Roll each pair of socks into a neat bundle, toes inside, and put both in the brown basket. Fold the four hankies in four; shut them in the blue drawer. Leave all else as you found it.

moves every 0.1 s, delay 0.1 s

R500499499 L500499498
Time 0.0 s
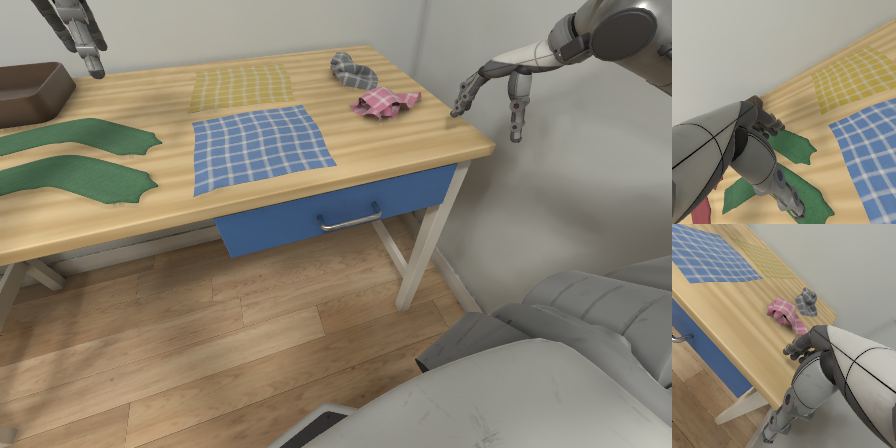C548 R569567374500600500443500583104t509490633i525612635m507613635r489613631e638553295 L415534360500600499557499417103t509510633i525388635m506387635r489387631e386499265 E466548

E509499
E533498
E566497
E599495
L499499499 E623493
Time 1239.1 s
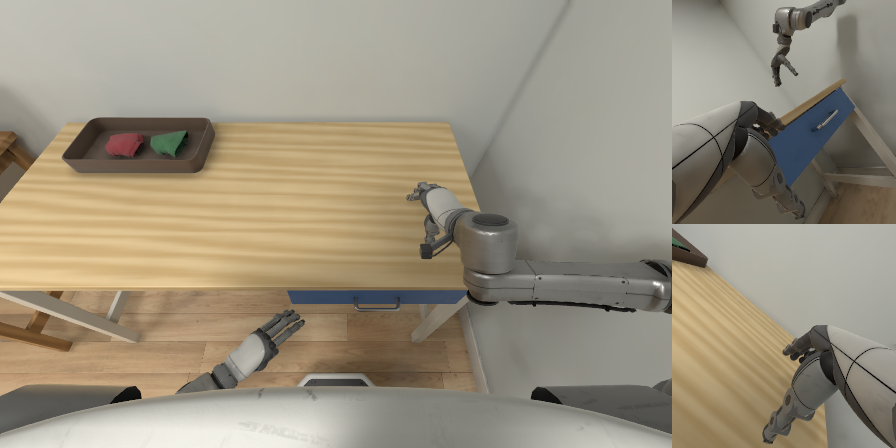C556 R548637346496596528485472595104t509490633i525611635m507612636r488613631e637586280 L467690289550571549450570449103t509510633i525388635m507388635r489387632e391622194 E500556

R499495500 L491489490499500501500
R499495500 L491488491499500501500
R498496500 L490488492499500501500
R498496500 L490488493499500502500
R498495501 L491488493499500502500
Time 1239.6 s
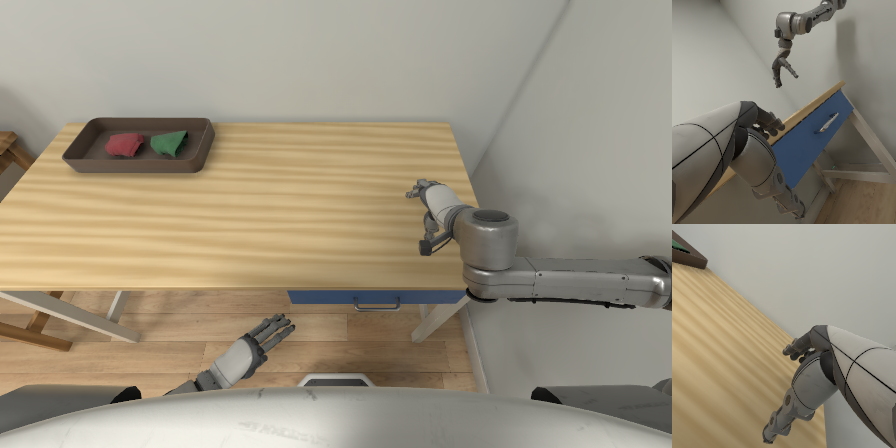C556 R547635346495596528485472595104t509490633i525611635m507612636r488613631e637585281 L461684285548574547448567447103t509510633i525388635m507388635r489387632e386615189 E500556

R498494501 L490487494499500501500
R498494500 L490486494498499501500
R498495500 L491486495498499502500
R497495500 L491486495499499502500
R497495500e499494507 L491487495499499502500
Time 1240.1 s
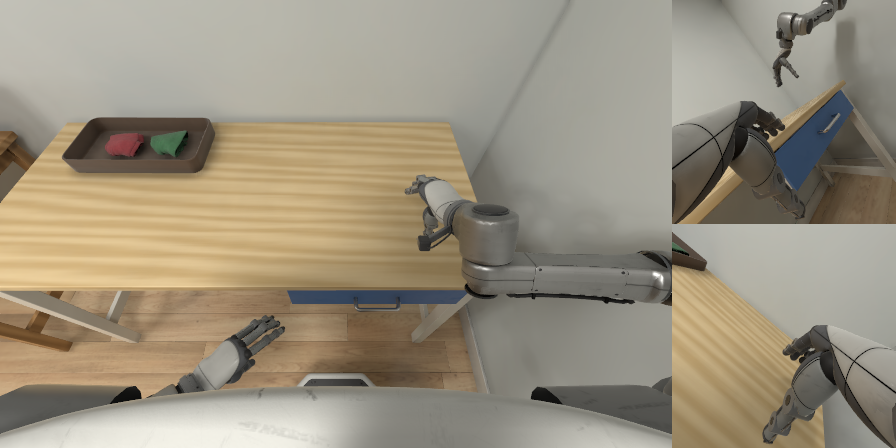C555 R546633347495596528485472595104t509490633i525611635m507612636r488613631e636584282 L456676282545577545447564444103t509510633i525388635m507388635r489387632e382608184 E500556

R498494501e498494507 L491487495498499501500
R498494501e499498504 L491486496498499501500
R498495501 L491485496499499502500
R498495500 L492486496499499502500
R497494500 L492485497498499501500
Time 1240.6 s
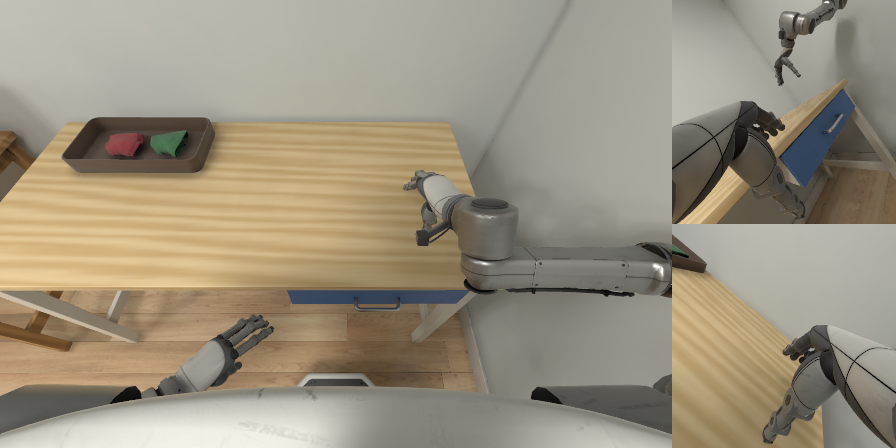C555 R545630348495596528485472595104t509490633i525611635m507612636r488613631e636583285 L451669280541580544446560441103t509510633i525388635m507388635r489387632e378601180 E500556

R497495501 L492485497498499501500
R498495501 L491485498499499502500
R498495501 L491486498499499502500
R498495500 L493486498499499501500
R498496500 L495489498499499501500
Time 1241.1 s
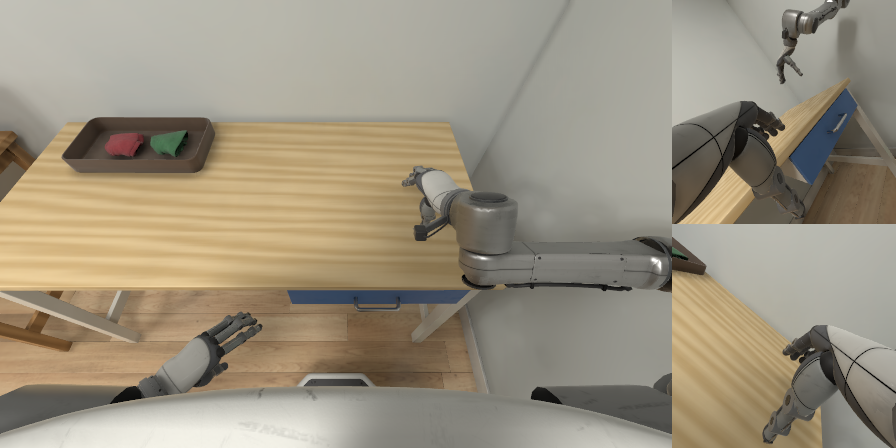C555 R543628349496596528485472595104t509490633i525611635m507612636r488613631e635582287 L447661279538582542445557438103t509510633i525388635m507388635r489387632e375593178 E500556

R498496500 L496492499
hold
R500499499
hold
hold
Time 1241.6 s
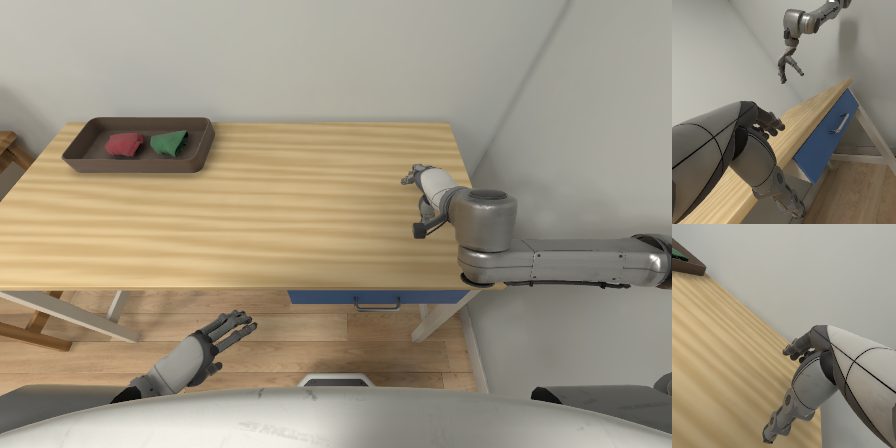C556 R543627349496596528485472595104t509490633i525611635m507612636r488613631e635582287 L445659279538583541445556438103t509510633i525388635m507388635r489387632e374592178 E500556

hold
L500499499
hold
hold
hold
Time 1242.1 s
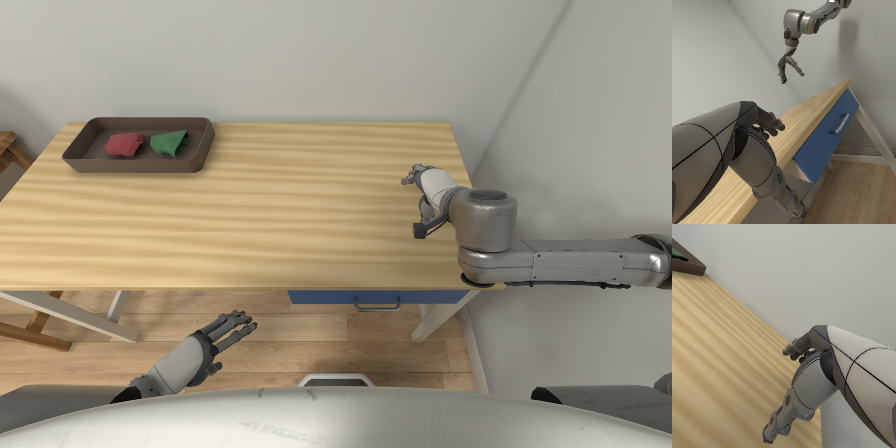C555 R543627349496596528485472595104t509490633i525611635m507612636r488613631e635582287 L445659279538583541445556438103t509510633i525388635m507388635r489387632e374592177 E500556

done
